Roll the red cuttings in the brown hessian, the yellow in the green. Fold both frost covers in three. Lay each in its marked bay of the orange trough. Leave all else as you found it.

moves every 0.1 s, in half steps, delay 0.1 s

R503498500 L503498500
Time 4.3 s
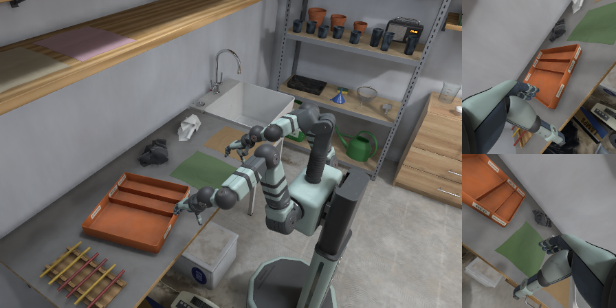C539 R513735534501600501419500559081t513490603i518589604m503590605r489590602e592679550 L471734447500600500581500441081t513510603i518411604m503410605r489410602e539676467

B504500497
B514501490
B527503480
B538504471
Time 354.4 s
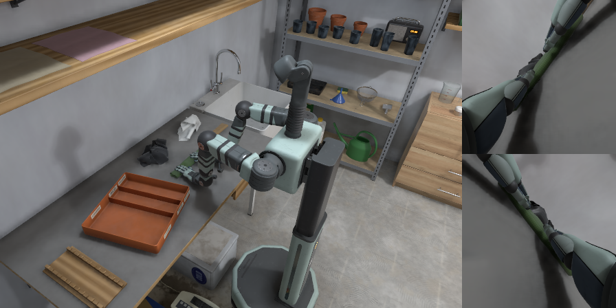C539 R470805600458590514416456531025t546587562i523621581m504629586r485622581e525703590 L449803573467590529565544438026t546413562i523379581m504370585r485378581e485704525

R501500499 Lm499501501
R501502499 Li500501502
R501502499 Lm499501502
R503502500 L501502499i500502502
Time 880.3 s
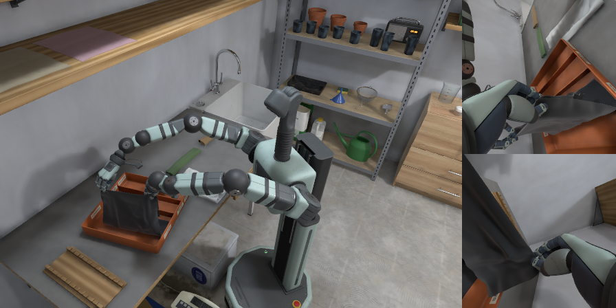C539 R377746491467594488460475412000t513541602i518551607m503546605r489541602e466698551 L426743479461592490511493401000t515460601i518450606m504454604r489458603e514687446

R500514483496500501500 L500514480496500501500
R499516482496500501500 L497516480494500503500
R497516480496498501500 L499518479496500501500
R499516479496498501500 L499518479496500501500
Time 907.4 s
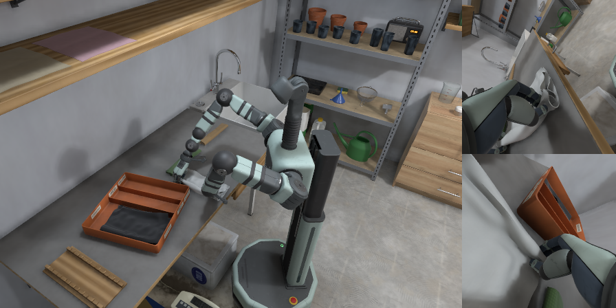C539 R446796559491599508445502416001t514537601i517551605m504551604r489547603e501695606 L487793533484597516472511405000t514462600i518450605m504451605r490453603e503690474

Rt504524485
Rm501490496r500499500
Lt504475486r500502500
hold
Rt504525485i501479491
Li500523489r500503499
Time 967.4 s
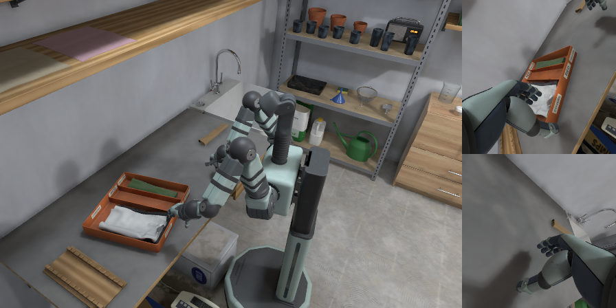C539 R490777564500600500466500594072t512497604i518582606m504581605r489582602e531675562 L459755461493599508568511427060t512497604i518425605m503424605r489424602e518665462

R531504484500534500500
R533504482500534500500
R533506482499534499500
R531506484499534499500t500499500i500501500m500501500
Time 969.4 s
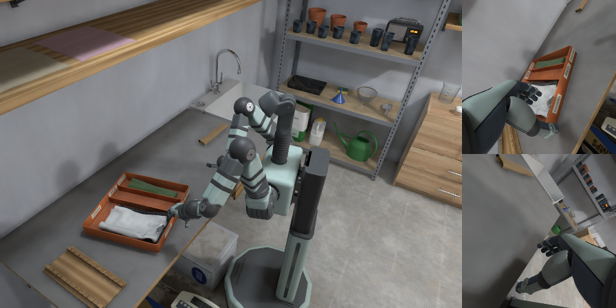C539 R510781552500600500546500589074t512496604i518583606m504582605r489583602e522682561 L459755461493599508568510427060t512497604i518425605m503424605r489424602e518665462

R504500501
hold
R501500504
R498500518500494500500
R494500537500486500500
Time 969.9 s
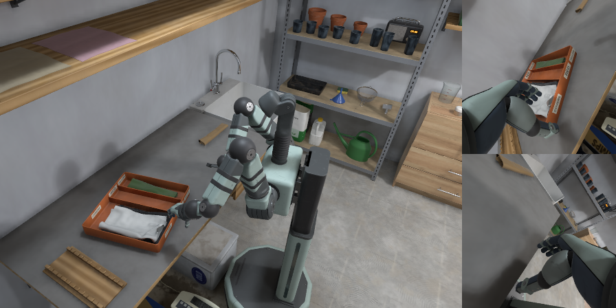C539 R510781553500600500545500589074t512496604i518583606m504582605r489583602e522682561 L459755461493599508568510427060t512497604i518425605m503424605r489424602e518665462

R491500556499480501500
R488500571499474501500
R485498579500470500500
R483498583501468501500
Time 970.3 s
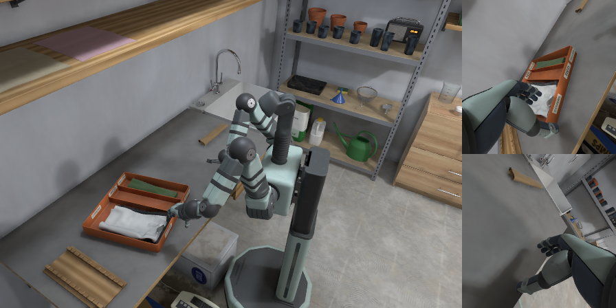C539 R507782566500600499530501595074t512496604i518583606m504582605r489583602e525680566 L459755461493599508568510427060t512497604i518425605m503424605r489424602e518665462

R483498583501468501500e512494547
R483500583501468501500
R483500583501470501500
R483500583501470501500
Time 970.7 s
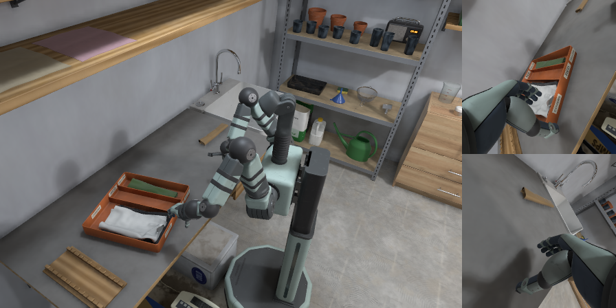C539 R503782584500600500506500600074t512496604i518583606m504582605r489583602e528678576 L459755461493599508568511427060t512497604i518425605m503424605r489424602e518665462

R483500583500468500500
R483498583500468500500
R483498583501468501500
R483498583501468501500
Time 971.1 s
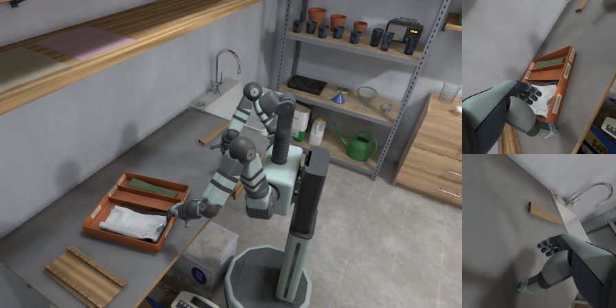C539 R499781602500600500483501598074t512496604i518583606m504582605r489583602e533678590 L459755461493599508568510427060t512497604i518425605m503424605r489424602e518665462

R483500583500468500500
R483500583500468500500e554524584
R483498583501468501500
R483498583501468501500
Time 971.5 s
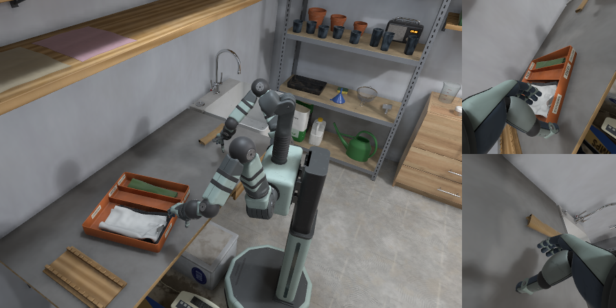C539 R494782622500600499457501590074t512496604i518583606m504582605r489583602e547683611 L459755461493599508568510427060t512497604i518425605m503424605r489424602e518665462

R482498582501466501500
R483500580500466500500
R483498580500468500500
R483498580501468501500
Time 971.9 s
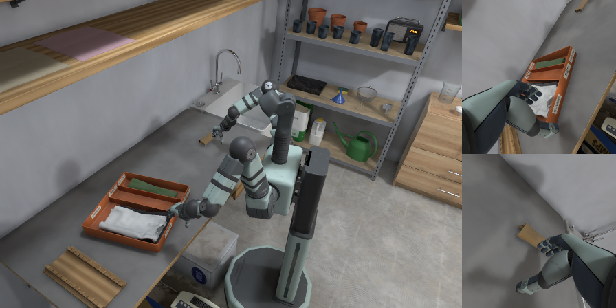C539 R491782638500600499439501579074t512496604i518583606m504582605r489583602e557688621 L459755461493599508568510427060t512497604i518425605m503424605r489424602e518665462

R482498582501466501500
R483498580501466501500
R483498578501468501500
R486498572501472501500
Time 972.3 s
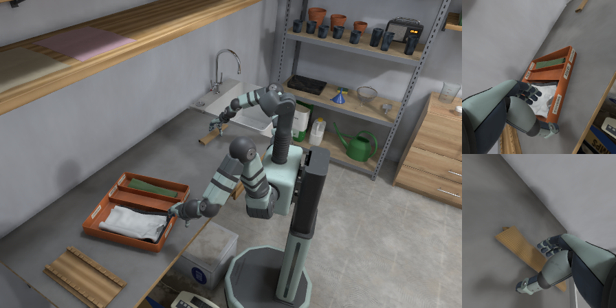C539 R486782656500600499422500562074t512496604i518583606m504582605r489583602e565696628 L459755461493599508568510427060t512497604i518425605m503424605r489424602e518665462

R488498559503476500500
R491498542503482500500
R495498521
R501498504500498500500
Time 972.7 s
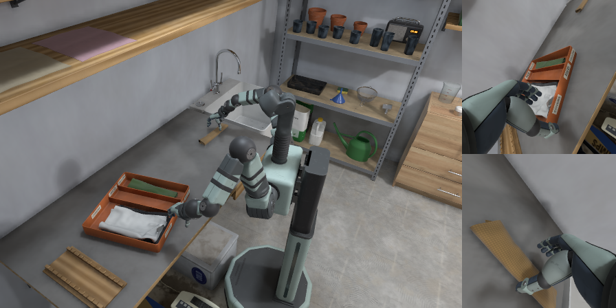C539 R484782668500600500413500549074t512496604i518583606m504582605r489583602e564701631 L459755461493599507568510427060t512497604i518425605m503424605r489424602e518665462

hold
hold
hold
hold
R499498496
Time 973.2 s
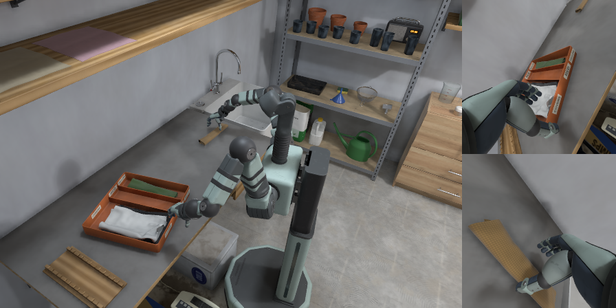C539 R484782668500600500413500549074t512496604i518583606m504582605r489583602e564701631 L459755461493599508568510427060t512497604i518425605m503424605r489424602e518665462

R500496494
hold
hold
hold
R500500497
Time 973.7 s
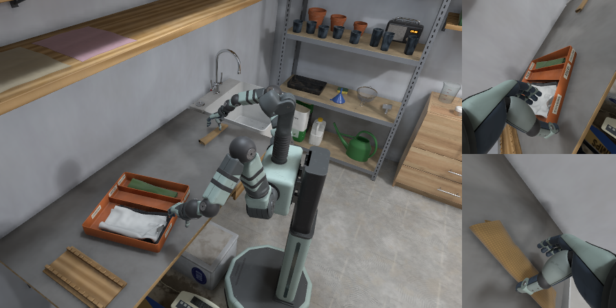C539 R484782668500600500413500549074t512496604i518583606m504582605r489583602e564701631 L459755461493599507568510427060t512497604i518425605m503424605r489424602e518665462

R499504496
R499508496
R499510496
R499510496
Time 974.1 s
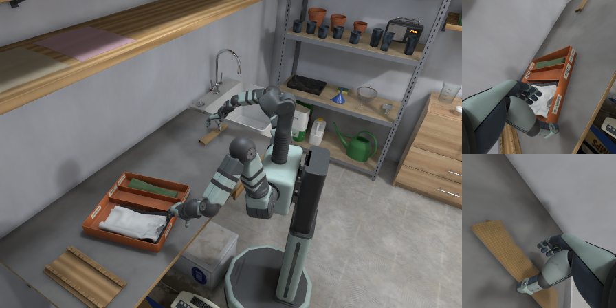C539 R483783667500600500413500549074t512496604i518583606m504582605r489583602e563701631 L459755461493599508568510427060t512497604i518425605m503424605r489424602e518665462

R499508496
R499508496
R500508497
R500510497500498500500
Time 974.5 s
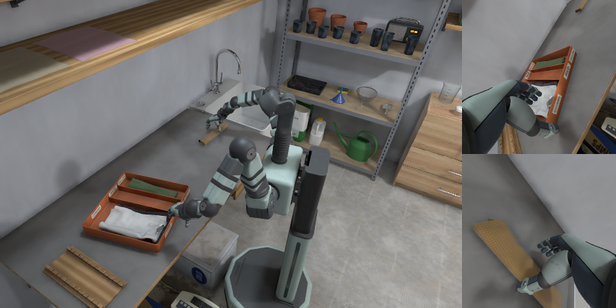C539 R482786667500600500413500549074t512496604i518583606m504582605r489583602e562702632 L459755461493599508568510427060t512497604i518425605m503424605r489424602e518665462

R500510497
R500508497
R501508499
R501510499
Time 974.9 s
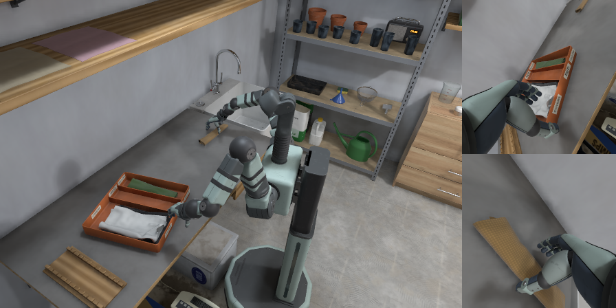C539 R482788667500600500412500548074t512496604i518583606m504582605r489583602e561703632 L459755461493599507568510427060t512497604i518425605m503424605r489424602e518665462

R501510499
R501510499
R501508499
R501508499
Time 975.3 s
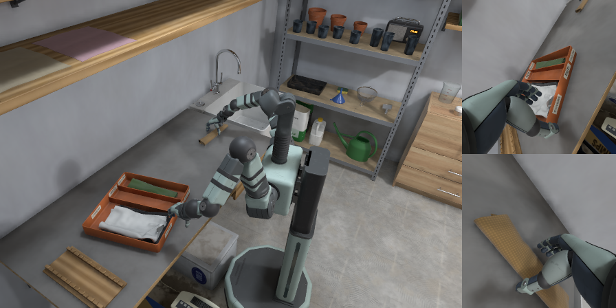C539 R482791667500600500412500548074t512496604i518583606m504582605r489583602e560705633 L459755461493599507568510427060t512497604i518425605m503424605r489424602e518665462

R501508499
R501510499
R501510499
R501510499e500512506
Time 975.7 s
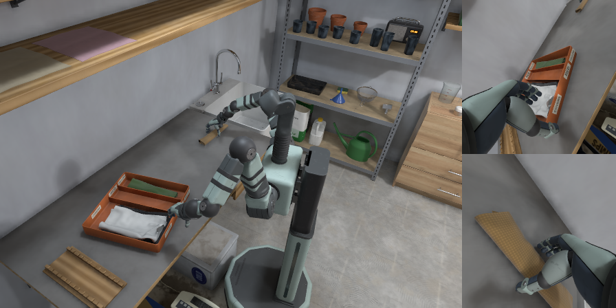C539 R482793667500600500412500548074t512496604i518583606m504582605r489583602e560706633 L459755461493599508568510427060t512497604i518425605m503424605r489424602e518665462

R500508497
R503506497
hold
R501500499
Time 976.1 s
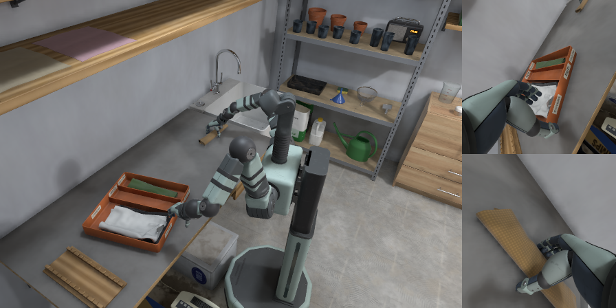C539 R482795667500600500412500548074t512496604i518583606m504582605r489583602e560708634 L459755461493599507568510427060t512497604i518425605m503424605r489424602e518665462

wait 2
Rt500503500i500498500m500498500r500497500
Rt500504501i500499500m500499500
Rt500501500r501500500
Rt501500500r500499500
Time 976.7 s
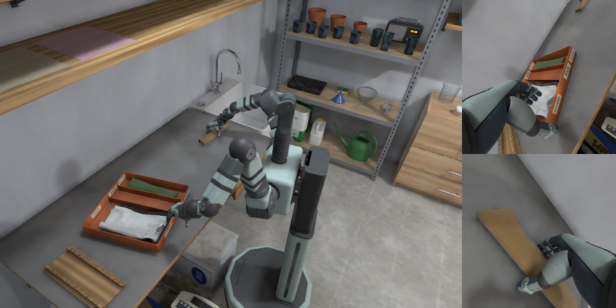C539 R482795667500600500412500548070t512499605i518581606m504581605r489580602e560708634 L459755461493599508568510427060t512497604i518425605m503424605r489424602e518665462

Rt500504500i500498500m500499500r500497500
Rt500499500i499500500r500499500
Rt500502500i500497500m500496500r500497500
Rt500502500i500499500m500499500
Rt500507500i500497500m500499500
Rt500500499i500499500m500498500
Rt500500499m500499500
Rt500498500i500499500m500498500
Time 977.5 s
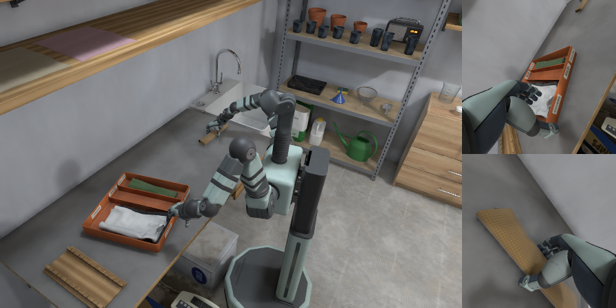C539 R482795667500600500412500548062t513504605i518578606m504579605r489577602e560708634 L459755461493599508568510427060t512497604i518425605m503424605r489424602e518665462

Rt500502500i500498500m500498500r500497500
Rt500503501i500501500m500499500
Rt500508500i500498500m500499500r500498500
Rt500501500m500498500
Rt500501500i500499500m500499500
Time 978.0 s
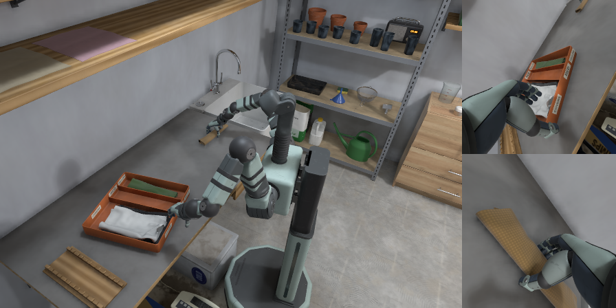C539 R482795667500600500412500548059t513505605i518578606m504577605r490575602e560708634 L459755461493599508568510427060t512497604i518425605m503424605r489424602e518665462

Rt500497500i500498500m500498500
Rt500501500m500497500r500497500
Ri500496500m500496500
Rt500501500i500501500m499500500
Rt500505500i500498500m500499500
Rt500502500m500497500r500498500
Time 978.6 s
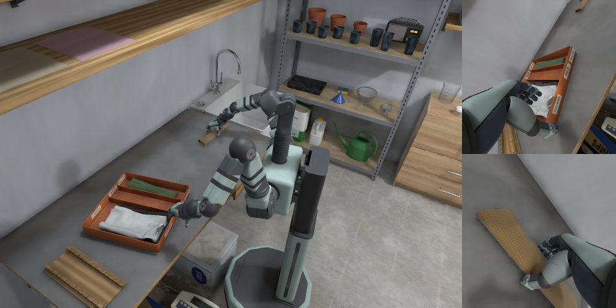C539 R482795667500600500412500548054t513507605i517573606m503572605r490572602e560708634 L459755461493599508568510427060t512497604i518425605m503424605r489424602e518665462

Rt500503500i500496500m500496500r500497500
Ri500496500
Ri500500499m500499500r500497500
Rt500506500i500498500m500498500r500496500
